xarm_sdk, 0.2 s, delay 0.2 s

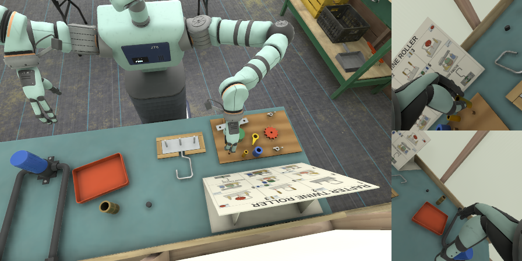R 449 -255 1096, 0 0 -100, 100 0 0, 81, tips 13 -10 103, 18 89 104, 3 90 105. L 573 254 920, 1 0 -100, -100 0 -1, 8, tips 13 -29 104, 20 -49 105, 5 -51 105. Base. Camera 821 86 1545, -46 9 -88, 16 99 2
right.set_servo_cartesian([448.9, -254.5, 1096.2, -179.8, 0.1, 90.0])
right.set_gripper_position(850)
right.move_thumb(12.6, -10.3, 103.3)
right.move_index(17.8, 89.0, 104.3)
right.move_middle(3.4, 89.6, 105.3)
left.set_servo_cartesian([572.7, 254.2, 920.5, -179.6, 0.0, -90.1])
left.set_gripper_position(85)
left.move_thumb(12.7, -29.2, 104.4)
left.move_index(19.9, -48.5, 105.3)
left.move_middle(4.8, -51.2, 104.9)
base.move(0.0, 0.0, 0.0)

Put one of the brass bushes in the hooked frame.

right.set_servo_cartesian([449.1, -255.1, 1095.9, -179.9, 0.1, 90.0])
left.set_servo_cartesian([549.5, 174.4, 955.1, -179.7, 0.1, -90.2])
left.set_gripper_position(0)
left.move_thumb(13.7, -38.7, 101.4)
left.move_index(19.1, -44.3, 103.8)
left.move_middle(4.8, -46.2, 103.0)
base.move(0.1, 0.0, 0.0)
